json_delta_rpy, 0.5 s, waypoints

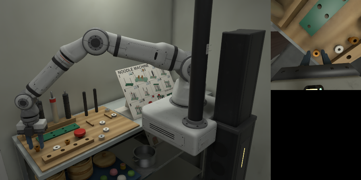R 450 561 38, 1 0 -100, -62 -79 0, 36. Base. Camera -465 773 594, 70 -62 -35, -67 -74 -3

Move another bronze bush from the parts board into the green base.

{"arm": {"position": {"x": -0.1, "y": -0.2, "z": 0.1}, "grip": 0.00}}
